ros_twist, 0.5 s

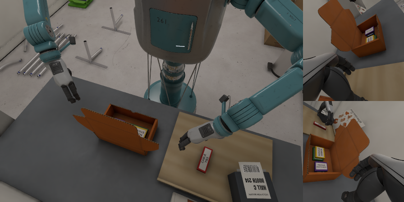R 537 -260 964, 7 7 -100, 71 70 10, 40, tips 15 19 124, 21 74 125, 4 74 125. L 539 216 874, 0 0 -100, -58 82 0, 77, tips 15 0 124, 21 -93 126, 4 -93 126. Base. Camera 784 156 1499, -49 -20 -85, -34 94 -3

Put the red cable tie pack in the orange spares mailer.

right_twist: {linear: {x: 0.000, y: 0.000, z: 0.000}, angular: {x: 0.00, y: 0.00, z: 0.00}}
right_gripper: {position: 0.040}
right_thumb: {thumb_x: 0.000, thumb_y: 0.000, thumb_z: 0.000}
right_index: {index_x: 0.000, index_y: 0.000, index_z: 0.000}
right_middle: {middle_x: 0.000, middle_y: 0.000, middle_z: 0.000}
left_twist: {linear: {x: 0.019, y: 0.065, z: -0.003}, angular: {x: 0.01, y: 0.00, z: -0.69}}
left_gripper: {position: 0.077}
left_thumb: {thumb_x: 0.000, thumb_y: 0.000, thumb_z: 0.000}
left_index: {index_x: 0.000, index_y: 0.000, index_z: 0.000}
left_middle: {middle_x: 0.000, middle_y: 0.000, middle_z: 0.000}
cmd_vel: {linear: {x: 0.000, y: 0.000}, angular: {z: 0.000}}
